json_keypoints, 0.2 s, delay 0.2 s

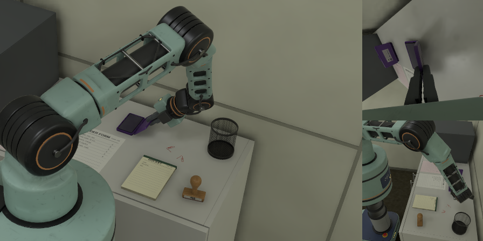R 621 22 28, 0 69 -72, 0 -72 -69, 3. Camera -724 -554 1191, 75 26 -62, 39 -92 9
{"arm": {"points": [621.0, -61.4, 114.8, 621.1, 30.0, 36.2, 621.1, 13.2, 20.1]}}

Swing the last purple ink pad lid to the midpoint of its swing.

{"arm": {"points": [621.4, -24.6, 144.7, 621.1, 36.0, 40.6, 621.1, 18.0, 32.0]}}
